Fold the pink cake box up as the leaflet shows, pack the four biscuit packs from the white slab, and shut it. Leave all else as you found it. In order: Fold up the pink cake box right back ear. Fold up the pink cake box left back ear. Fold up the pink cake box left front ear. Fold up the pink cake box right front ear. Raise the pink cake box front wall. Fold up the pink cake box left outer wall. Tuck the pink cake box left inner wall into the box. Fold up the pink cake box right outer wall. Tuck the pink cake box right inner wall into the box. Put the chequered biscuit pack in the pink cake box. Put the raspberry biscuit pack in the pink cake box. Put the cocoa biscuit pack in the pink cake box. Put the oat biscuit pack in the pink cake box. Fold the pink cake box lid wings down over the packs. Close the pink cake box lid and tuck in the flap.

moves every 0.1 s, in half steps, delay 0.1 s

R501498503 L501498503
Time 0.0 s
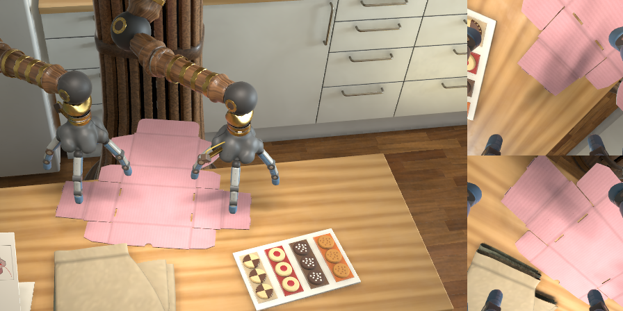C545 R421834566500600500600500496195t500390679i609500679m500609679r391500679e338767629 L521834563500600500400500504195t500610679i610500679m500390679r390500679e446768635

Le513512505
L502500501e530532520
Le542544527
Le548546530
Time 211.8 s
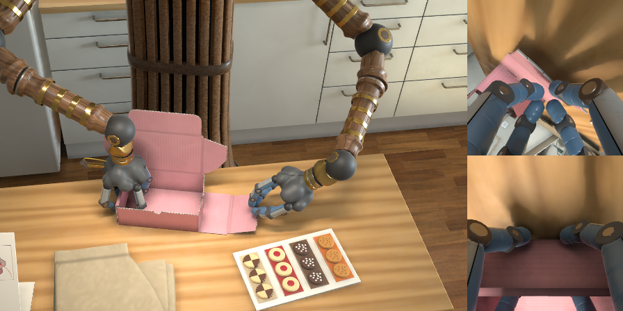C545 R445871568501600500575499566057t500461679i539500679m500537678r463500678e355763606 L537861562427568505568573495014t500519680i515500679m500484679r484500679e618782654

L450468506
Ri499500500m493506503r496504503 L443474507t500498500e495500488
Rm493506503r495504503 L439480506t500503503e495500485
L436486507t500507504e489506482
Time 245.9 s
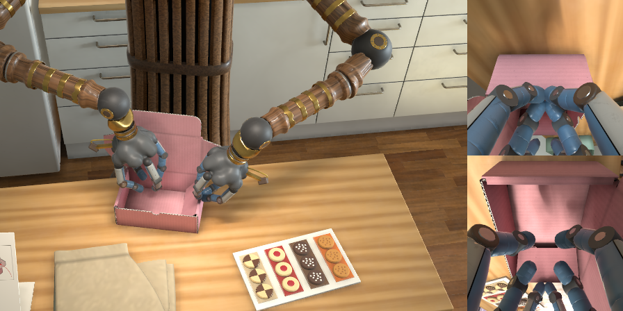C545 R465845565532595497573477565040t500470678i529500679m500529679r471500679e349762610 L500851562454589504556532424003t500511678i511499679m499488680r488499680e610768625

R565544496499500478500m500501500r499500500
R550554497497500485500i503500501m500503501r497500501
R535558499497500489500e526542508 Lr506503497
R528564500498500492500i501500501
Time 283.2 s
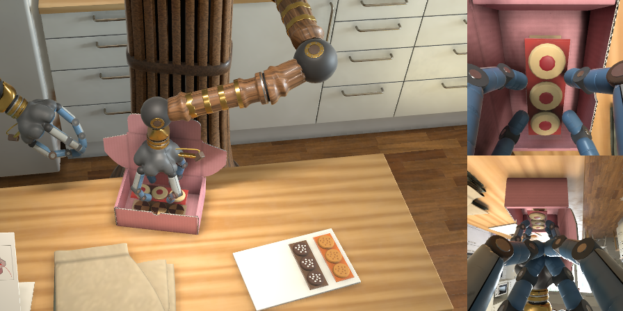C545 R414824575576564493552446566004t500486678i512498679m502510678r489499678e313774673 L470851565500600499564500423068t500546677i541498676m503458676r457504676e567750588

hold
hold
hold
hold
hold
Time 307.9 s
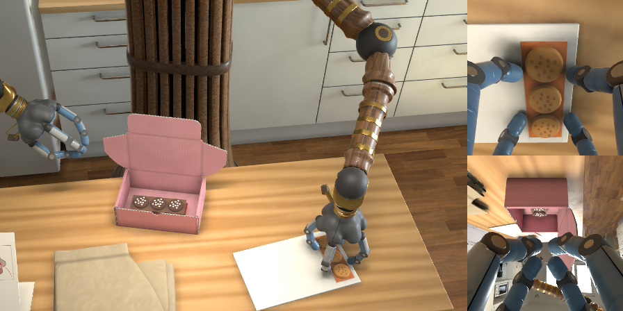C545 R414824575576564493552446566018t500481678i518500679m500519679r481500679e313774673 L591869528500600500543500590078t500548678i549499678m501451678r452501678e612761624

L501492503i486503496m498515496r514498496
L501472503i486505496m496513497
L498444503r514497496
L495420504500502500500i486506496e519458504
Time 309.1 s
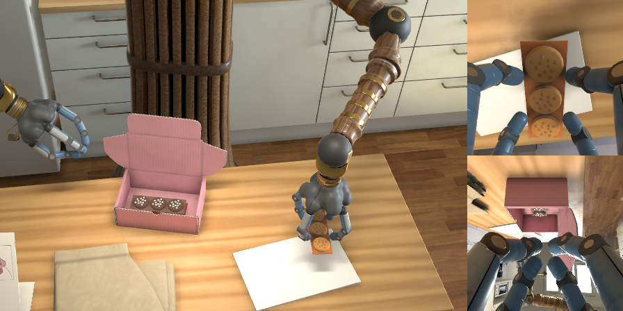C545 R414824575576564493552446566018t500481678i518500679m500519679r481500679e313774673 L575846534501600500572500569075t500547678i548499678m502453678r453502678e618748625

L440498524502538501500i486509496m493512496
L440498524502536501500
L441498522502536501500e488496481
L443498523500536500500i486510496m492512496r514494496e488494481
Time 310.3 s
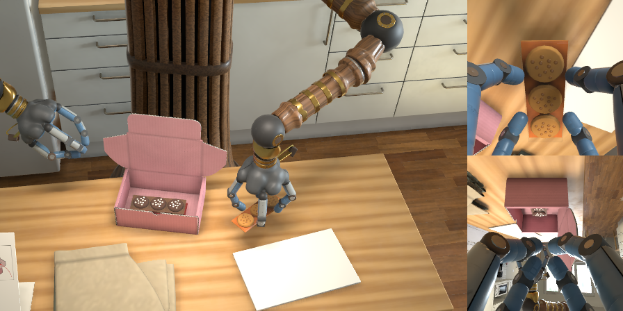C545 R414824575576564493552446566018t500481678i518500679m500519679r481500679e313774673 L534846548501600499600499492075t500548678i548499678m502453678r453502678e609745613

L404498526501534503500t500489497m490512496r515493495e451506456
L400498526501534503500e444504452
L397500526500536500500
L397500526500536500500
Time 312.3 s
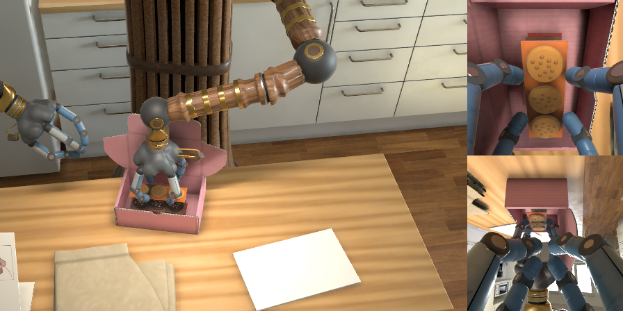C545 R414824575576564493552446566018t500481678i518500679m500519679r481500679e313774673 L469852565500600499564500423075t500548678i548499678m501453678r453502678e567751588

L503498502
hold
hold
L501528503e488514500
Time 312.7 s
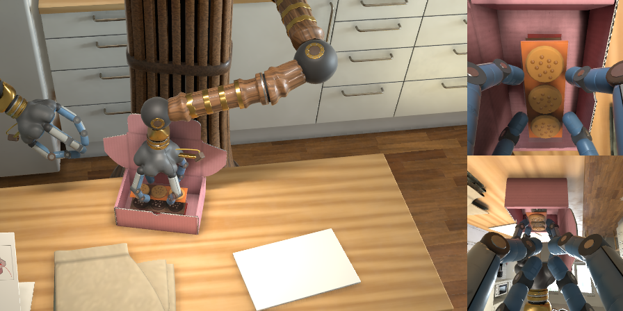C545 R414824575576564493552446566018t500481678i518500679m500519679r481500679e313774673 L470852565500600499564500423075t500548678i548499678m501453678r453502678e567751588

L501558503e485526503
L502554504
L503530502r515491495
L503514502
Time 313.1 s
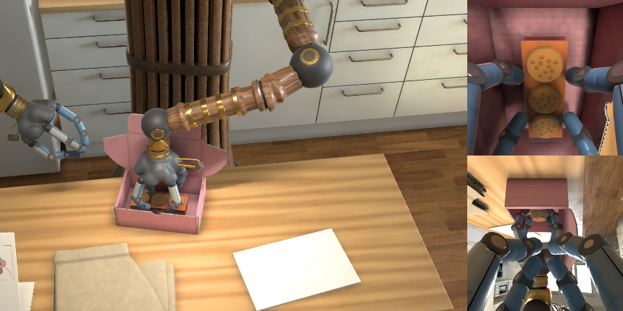C545 R414824575576564493552446566018t500481678i518500679m500519679r481500679e313774673 L469862565500600500564500423075t500548678i548499678m501453678r453502678e565756589

L502506504t500492498i490507497m492509498r511496497
Lt500497499i496503499m497503499r504498499
Lt500501500i501500500m500499500r499500500
Lt500501500
Lt500502500i502501500m499498500r498499500
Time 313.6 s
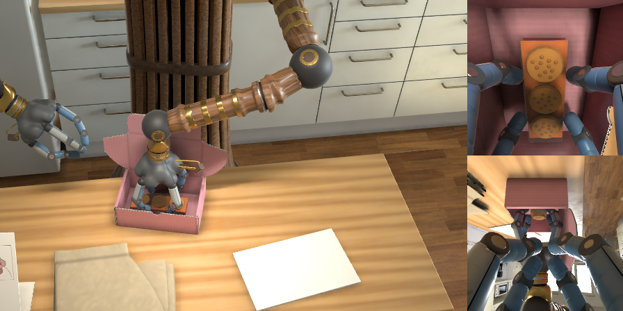C545 R414824575576564493552446566018t500481678i518500679m500519679r481500679e313774673 L469862565500600499564499423078t500549678i550498678m502452678r452503678e565756589

Lt500502500i502501500m499497500r498499500
Lt500503500i503501500m499497500r497499500
Li503501500m499497500r497499500
Lm500499500r498499500
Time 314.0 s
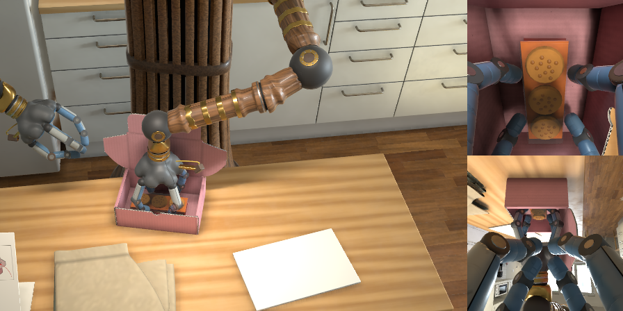C545 R414824575576564493552446566018t500481678i518500679m500519679r481500679e313774673 L470863565500600499564499423084t500553678i553499678m501449678r448502678e565757589

Li501500500m500498500
L502494501t500501500m499498500r499499500
L502474501m499498501r498499501
L503450502t500498501i498501501m499501501r501499501
L515428497t500496501i496501501m500503501r504499501
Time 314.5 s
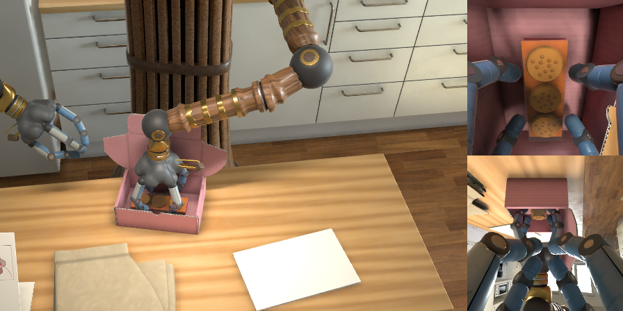C545 R414824575576564493552446566018t500481678i518500679m500519679r481500679e313774673 L470859565500600499564500423087t500553678i553499678m500447678r447501678e566754588

L533418491t500495500m500504500e533450498
L564440488t500494500i495500500m500505500r505500500e554456510
R507492504t500502500i497500500m500498500r503500500 L594468489t500494500i494500500m500505500r506500500e575472527
R524468511499500509500t500504500i495500500m500496500r505500500 L609486491t500495500i494500500m500505500r506500500e580482537
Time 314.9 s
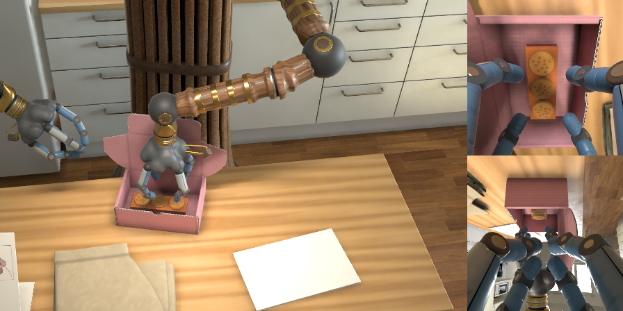C545 R414824576576564493551446566018t500481678i518500679m500519679r481500679e313774673 L479845563500600499564499423076t500547679i549500679m500451679r452500679e579745591

R539442520502500517500t500504500i495500500m500495500r505500500 L609488491502500501500t500494500i494500500m500505500r505500500e582482542
R545430526502500520500t500504500i494500500m500495500r506500500 L605484493501500510500t500494500i494500500m500505500r506500500e592488557
R547428527501500519500t500504500i494500500m500495500r506500500 L598480498502500520500t500495500i494500500m500505500r506500500e604496576
R548426525501500519500t500504500i494500499m500495500r506500499 L580474505503500527500t500494500i494500500m500505500r506500500e599506584
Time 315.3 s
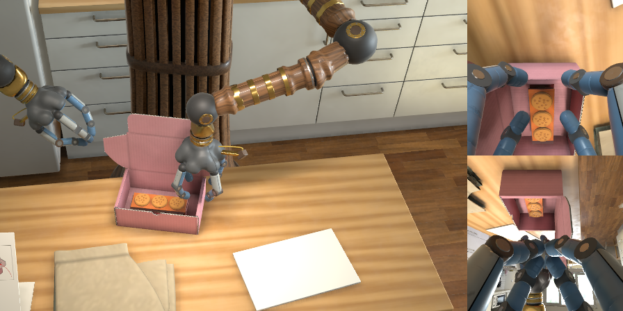C545 R422812579568573494558452566008t500486679i513500679m500514679r486500679e308759664 L502842561494600500564503423063t500540679i542500679m500457679r459500679e601742605

R550430526502500520500t500505500i493500499m500494500r507500499 L561472507503500534500t500494500i494500500m500505500r506500500e587518589
R551432524502500517500t500505500i494500499m500493499 L546472508504500537500t500494500i494500500m500505500r506500500
R554436522502500517500t500506499 L539474508504498537500t500494500i494500500m500505500r506500500
R564452516503498515500t500505498i491500496m500492496r508500496 L534474508504498537500t500494500i494500500m500505500r506500500
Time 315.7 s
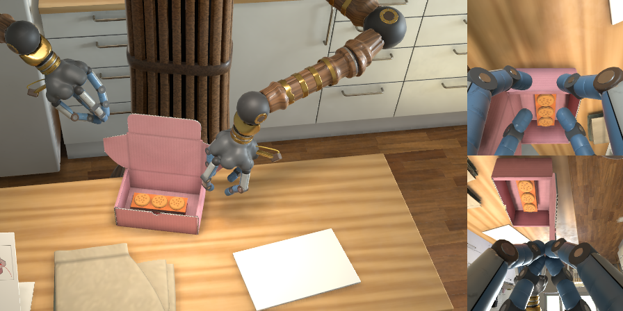C545 R432797585557582494565460565004t500488681i511500681m500512681r488500681e309742649 L514836562469595502561521423050t500533679i535500679m500463679r466500679e618747625

R577468510502498513500t500507497i490500495m500490495r511500495e547450398 L533474510504500537500t500494500i494500500m500505500r506500500
R583484504500500512500e556462398 L533476510503500539500t500494500i494500500m500505500r506500500
R584494502501500510500t500507496i490500495e563472402 L533476510503500539500t500494500i494500500m500505500r506500500
R586498503500500507500t500506496i491500495r510500495e569478408 L533476510504500537500t500494500i494500500m500505500r506500500
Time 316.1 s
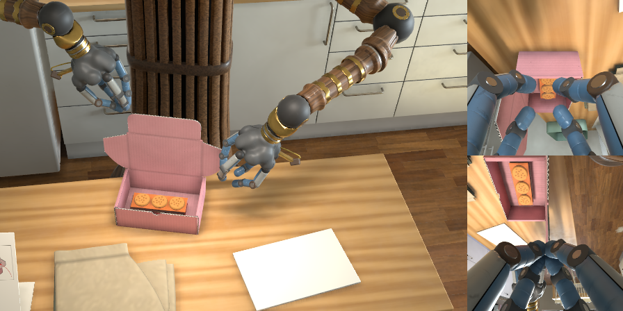C545 R449792586547588495569466564003t500489681i510500681m500512681r489500681e321733627 L521830564444583504552539424037t500525679i528500679m500468679r472500679e626758643

R582498501500500507500r509500495e572482414 L529476510504500537500t500494500i494500500m500505500r506500500
R564498500500500507500e562484432 L522480510504500530500t500494500i493500500m500505500r506500500
R545498503500500504500r509501495 L516486509501500522500t500494499i493500499m500506499r507500499
R521498503 L506492506t500494499i493500499m500506499r507500499
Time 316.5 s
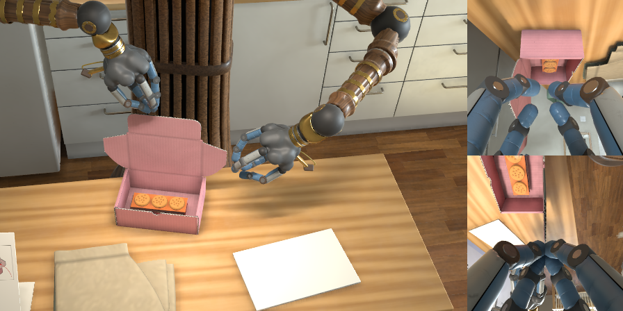C545 R465792586542591496571470564003t500489680i510500681m500511681r489500681e335728612 L526825565426566506541552425024t500518679i521500680m500474679r479500680e626768655

Rr509500495 L498496503501500503500t500494500i493500499m500505500r506500499
Lm500504500r505500500
Rm500491495 Lt500495500i495500500m500504500r505500500
Rt500505497i492499495 L499498502t500494500i495500500m500505500r505500500
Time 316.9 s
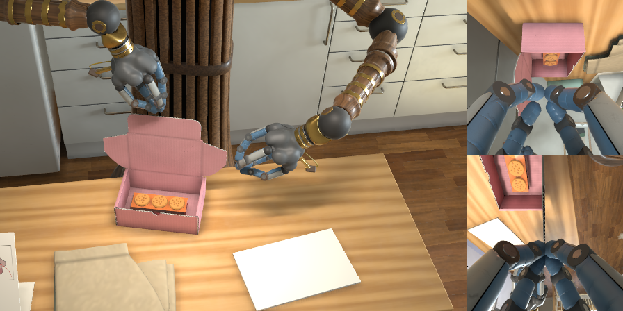C545 R467792586542591496571470564003t500489680i510500681m500511681r489500681e335729611 L526824566423564506539554426012t500512679i514500679m500480679r486500679e626769655

Rr508500495 Li494500499m500505500r506500499
R498500503 Li493500499m500505500r507501499
R496500502m500492495 L496498502m500505500
Lm500505500
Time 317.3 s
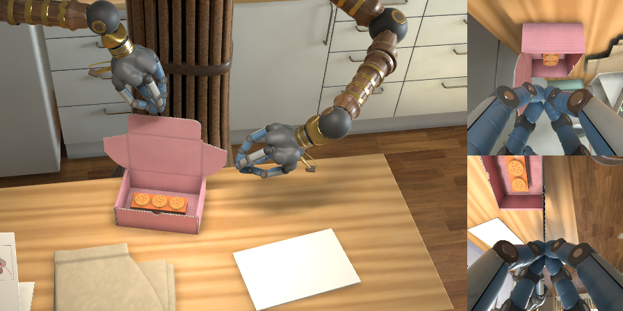C545 R467792586542591496571470564003t500488680i511500681m500511681r489499681e335729611 L527824565423564506539554426005t500509681i512499681m500485679r488499681e626769655

Lm500506500
Ri492500496 Lt500496498m500507499
Rt500505497i493500496 Lr505501497
Rm501492496 Lt500494496i491501495m500506496r509500495
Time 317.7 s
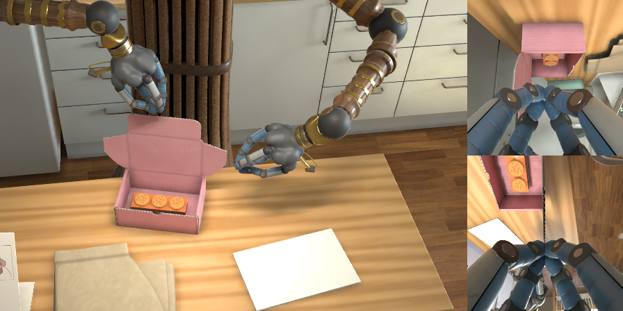C545 R467792586542591496571470564003t500488680i511500681m500511680r489500680e335729611 L526824565424564506539554426003t500510681i512499682m500487681r488499681e626769655

Rr507500496 Li491500496r508500496
Rm500493496 Li491500495m500506496r509500496
R496500502 L498498503t500493496i490500495m500507496r510500495
R498516503t500504497r507501496 L497500505r509500495
R501534503i493500496 L496502507t500494496i491500495
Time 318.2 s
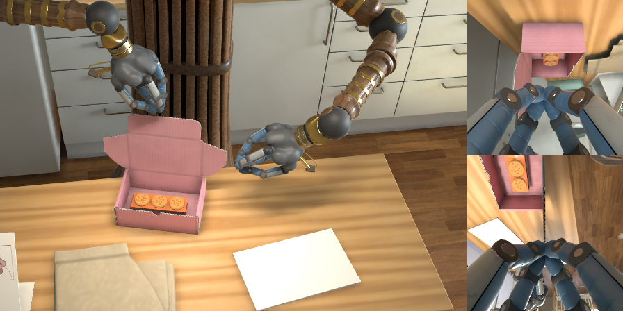C545 R467793586542591496571470564004t500488680i511500680m500511680r489500680e335730612 L526825566424564506539554426002t500509680i511499681m500487680r489499681e626769655

R501530498 L496502507
R498516492 L498502508
R494512474i494500496 L497502510t500494497
R494512455502500501500t500507496i490501494m500489494r511500494e507504492 L497502510i492499496r508499496
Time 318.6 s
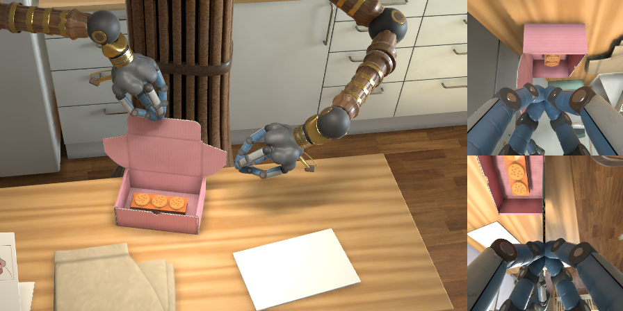C545 R467798583542591496570470564003t500489679i509500679m499512680r489500680e336733611 L526825567423564506539554426002t500510680i511499681m500488680r489499681e626770656

R493516452510500499500t500516491i478500486m500476485r524500485e513506489 L495502509
R495520456517500498500t500523485i466500477m501464474r536500475e520516486 L496504507t500495497
R495522460520500498500t500523485i463499477m501463473r538500474 L496504507m499506497
R496526463520500498500i463499477m501462473r537499474 L496504507
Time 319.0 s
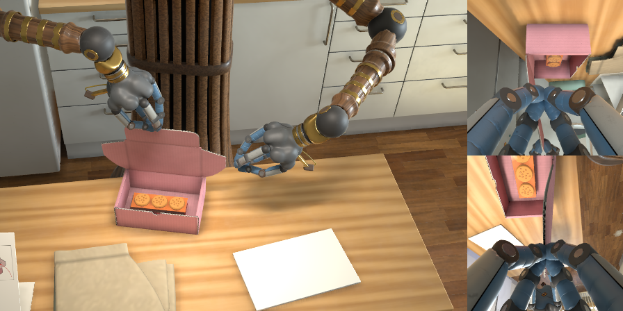C545 R465800572543590506570462561000t500493677i507501679m499512680r490502680e339735609 L526826568424564506539554426003t500510680i511499681m500488680r489499681e626770657

R497528468522500499500i463499475 L498502508r507499496
R499528474522500499500t500522486i463498474m501461472r537498473 L498500508t500495497i493499496m499506496
R499528478522500499500 L496500507
R500526479522500499500i462498473m501460471r538498472 L496502507i493498496
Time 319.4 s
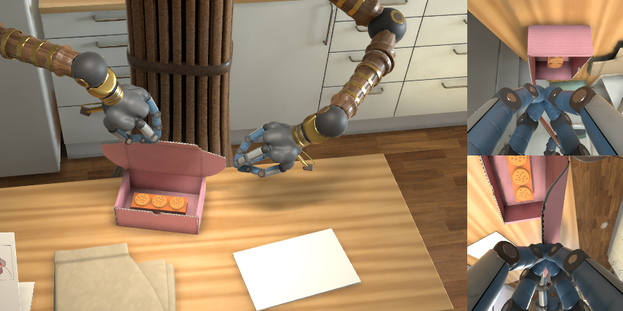C545 R465803565544587520569452554000t500493678i506502681m499512681r490502681e344740606 L525827570424564506539554426003t500510680i511499681m500487680r489499681e626771658

R499526481522500499500 L497502510t500496497
R500528484522500499500t500523485e533522482 L497502510m500506497r507499496e500496496
R499530486522500499500r539499472 L498502508
R499528486519500499500 L498502508
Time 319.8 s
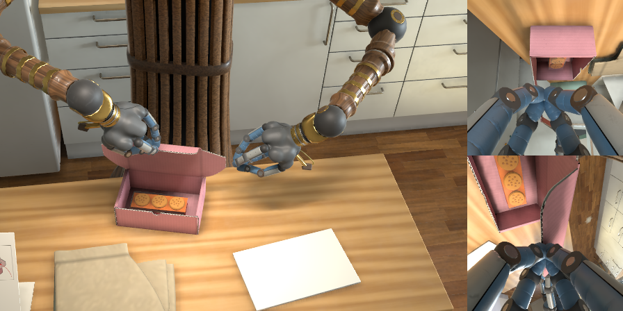C545 R464808561545582535568443545000t500492679i506501681m498512681r490501681e351745602 L525828571424564506539554426003t500510679i511498680m500487680r489499680e627771659

R500528488519502499500 L498502508r507498496
R500530493522502499500 L497502510i494498496
R499530495522500499500 L495502509
R500530493520500498500i462498472 L495502509
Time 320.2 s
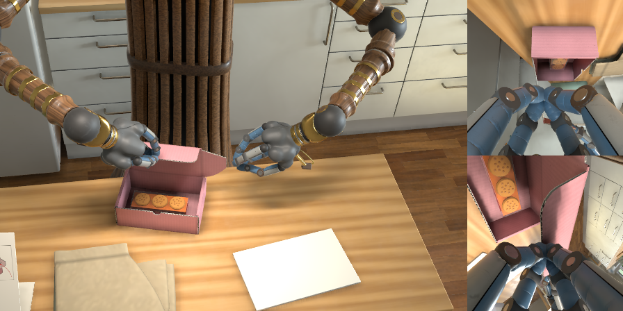C545 R464814559547575548568435535001t500492679i507502682m499512682r491501681e358751600 L525829572423564506539554426003t500510679i511498680m500487680r489498680e627771661

R499540495522500499500e547528486 L496502507r506499497
R499550502524500498500e552532486 L498502508
R501548510516500500500 L498502508
R502538517504500500500t500525483 L495502509t500497498
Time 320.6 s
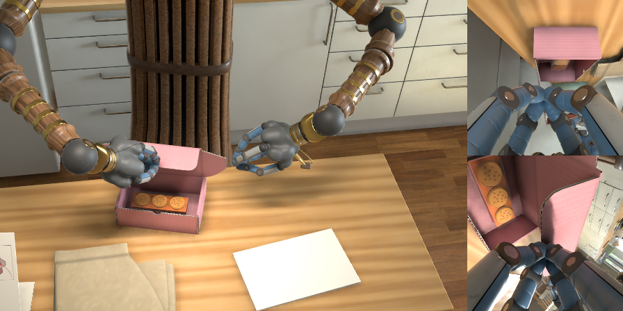C545 R464822558548565559567429524003t500490680i506503681m498513682r491500681e367757598 L524830574423564506539554426003t500510679i511498680m500487680r489498680e627772662

R500530523 L495502509
R500522523 L497502510i494499497
R499482506 L497502510m499505497
R494436487497500501500i466497470r537500471e498464487 L498502508
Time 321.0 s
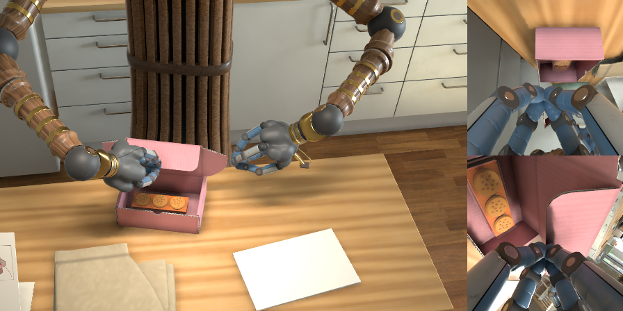C545 R465825561548565559567429524002t500491680i506503681m497513682r491500681e365760599 L524831575424564506539554426003t500510679i511499680m500487680r489498680e627773663

R461422487485502498500e453450505 L498502508
R426432497472504496500e405456538 L496502507m500505497
R404444507467508493500i466497472e385470561 L492502509
R403454513466508492500 L494502510
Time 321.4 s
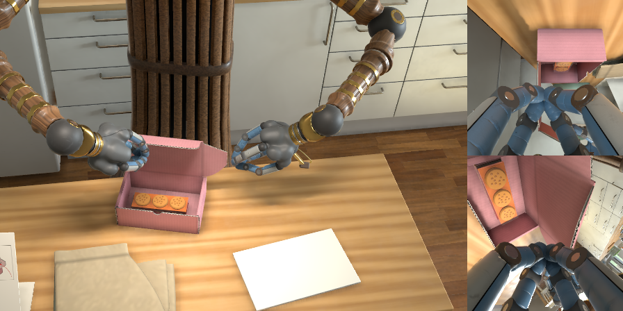C545 R452811559551573545566433534002t500491679i507503680m497513682r491501681e347750606 L524832576423564506539554426003t500510679i511498680m500487679r489498680e627773664

R411482527466506487500t500524484i466498473 L497502510
R421514542469506482500t500519487i473498479m502467477r530500478e403538608 L499502506
R430538554471508481500t500512492i481499487m501476485r521501486e413546621 L499502506
R434548559472508480500t500506495i491499493m501485491r511501492e421538625 L498502508
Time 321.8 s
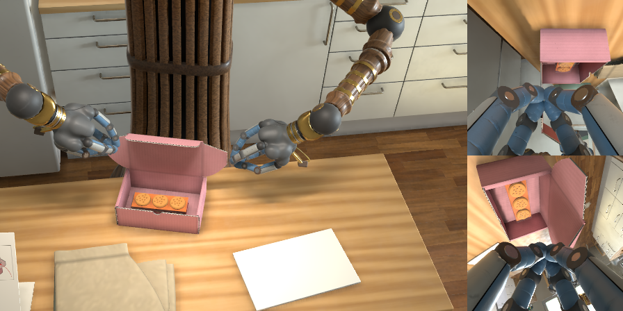C545 R434812566562575523561436546002t500491679i507503680m497513682r490501681e324756631 L523832578423564506539554426003t500510679i511498680m500487679r489498680e627774665

R436550563472506480500t500502498i496499497m501491495r506502496e427518627 L498504508r505499497
R435552562472506480500i496498497m500491495e436510627 L498504508
R444558565471506481500t500503498m501490495e457536636 L498502508
R459564571470504483500r507502496e478568647 L498502508i495498497
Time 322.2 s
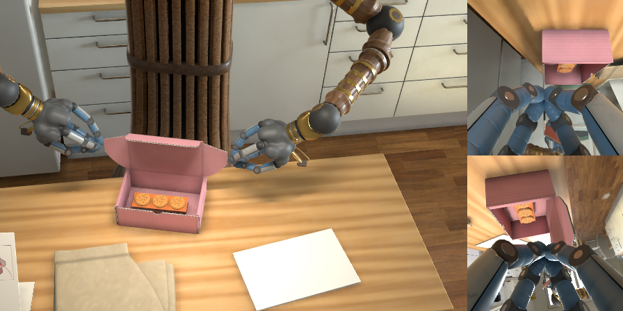C545 R421824579573568504554438558005t500489679i508503680m497514682r489500681e310762661 L523833579424564506539554426003t500510679i511498680m500487679r488498680e627774666

R482556563474502490500m501490495e495560617 L499502506
R504542549480502498500m501491495 L500504504r505498497
R512524528490500501500 L501502503t500497498
Rt500503498
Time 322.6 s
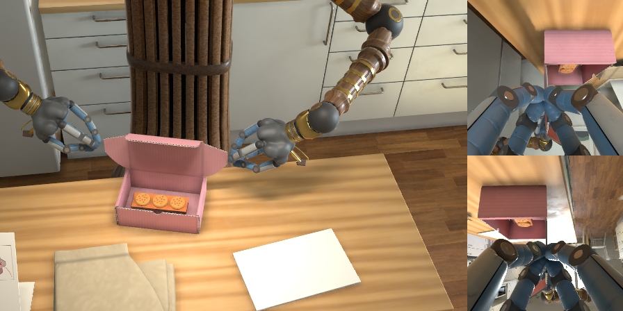C545 R421833589577564493552446566005t500489679i508502679m497514681r489500680e310771680 L522834580424564506540554426003t500510679i512498680m500487679r488498680e626774666

R501502503r506501496
Ri496499497
R498498503
hold
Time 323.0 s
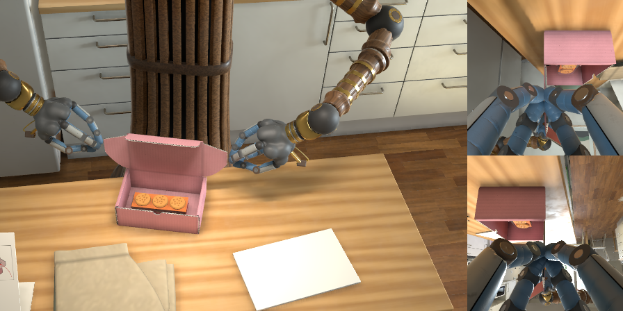C545 R421834589576564493552445566005t500489678i509502679m497514681r489500680e310771680 L522834580424564506539554426003t500510678i512498680m500487679r488498680e626774666

Rm502492495 Lt500502500i502499500m500498500r498499500
R499498502 L501500503t500501500i500499500m499502500r501499500
Rt500503498
R499498502
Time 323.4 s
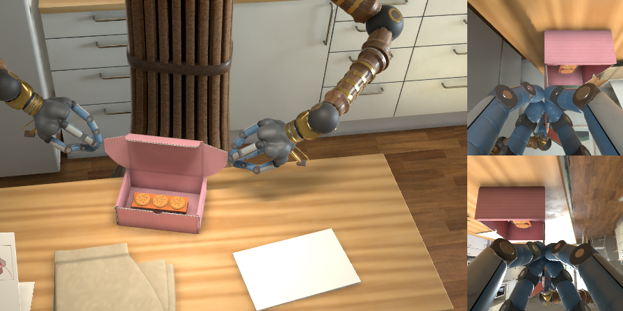C545 R421833589576564493552445566005t500489678i509502679m498514681r489500680e310771680 L523834580424564506539554426006t500511679i513498680m500486680r487498680e626774666

Rm501492496 Lt500498500i498499499m500505499r502499499
Rr505501497
R505498503t500498500i501498500m501498499r500501500 L496498502t500497500m500505498
R518498501t500499500m501497499 L487498502500502500500t500497497i494498495m499509494r507499495
R529500498 L481498501
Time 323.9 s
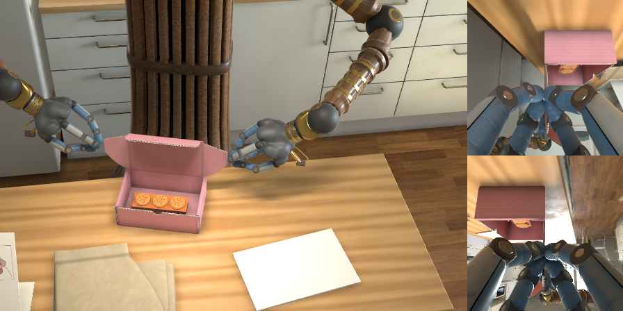C545 R422833589576564493552445566008t500487678i510502679m498514681r488500680e310771679 L521834580424564506539554425002t500510679i513498680m500487680r487498680e626774665

R524500495t500500499 L483500497500502500500t500499498i496498497m499505496r504498497
R517498491498496499500t500500499i499500500m500496498 L483500493500506500500m499505497r502498498
R518500485498492499500r498503501 L481500489500510500500i497499498m499505497
R521502480500488500500t500497499i499501498m500497497r496504500 L475502483500512500500t500499499e486498448
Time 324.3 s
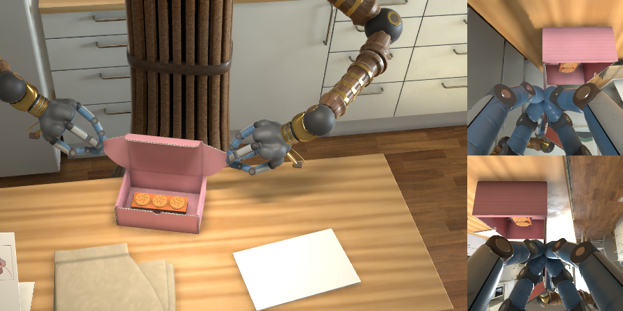C545 R425833586576565495550446568009t500485678i511501680m499514681r493498677e312772674 L519834578424565509536554424004t500511678i513498679m500487679r491500676e625775661

R522502473500484500500t500498499i497501497m499495496r497504500e516500436 L472502477499516502500m500505497r500496500e480498438
R522504466500480500500t500499499i497501497e522500425 L472502472500520500500t500499499e473498427
R518504460500476500500t500501499i496501497m499494496r500504500e530502416 L474502465500524500500e465496413
R522502457500472500500t500510494i484501490m499481488r512504492e538502406 L470502460500528500500e456492403
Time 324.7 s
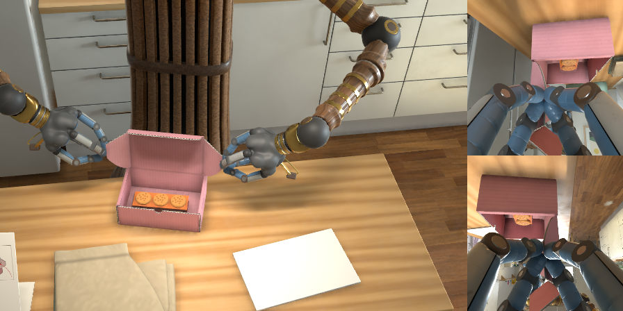C545 R428834579576565506540446574011t500483677i510501678m499514679r491498677e316772660 L515834571426564520525554420004t500511677i513498678m501487679r489499677e620773646

R529502457500470500500t500517488i474501480m499470478r523504482e546498400 L462502462500530500500e447490399
R537500459500470500500t500515490i476501483m499472480r522504484e549496402 L456500468500530500500r501497499e443490405
R544498468498478499500t500507495i486501490m499482488r512503491e548498417 L454498476498522499500e448492422
R545498477498486499500t500500499i495501497m499491495r503502498 L452498484498514499500r502498499e457496443
